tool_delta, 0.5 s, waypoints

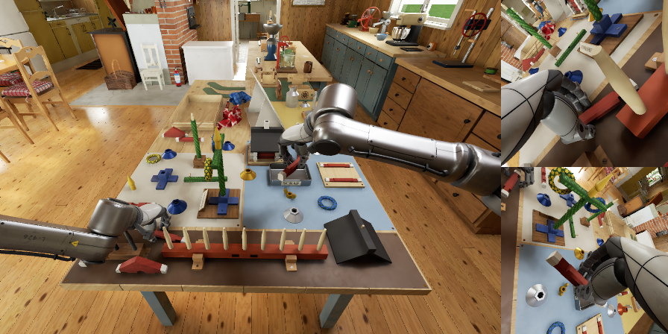R 134 401 532, 24 96 14, -75 9 65, 13, tips 16 37 134, 26 66 135, 7 65 135, -11 46 60. L -301 628 453, -9 100 1, -27 -1 -96, 35, tips 14 -25 135, 26 -76 135, 7 -76 135, -11 -44 71. Base. Head 0 38. Camera 645, 0 62 79, 100 0 0

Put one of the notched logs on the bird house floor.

R500500500500500500488t502520493i498490497m499489495r500499500 L500501500500500500483t502490500i500508500m500508500r500500500 B500500500 E500500
